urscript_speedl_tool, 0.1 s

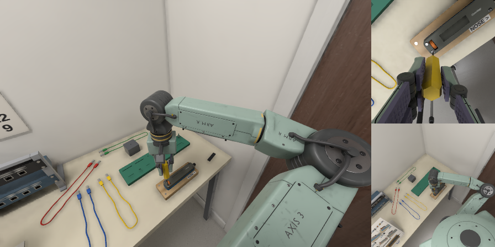R -72 409 317, 0 100 0, 100 0 6, 20. Base. Camera 566, 0 57 83, 100 0 0

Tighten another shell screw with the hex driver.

speedl(in_tool([0.000, 0.000, 0.000, 0.00, 0.00, 2.03]), a=5)
rq_move(255)
set_base([0.000, 0.000, 0.00])
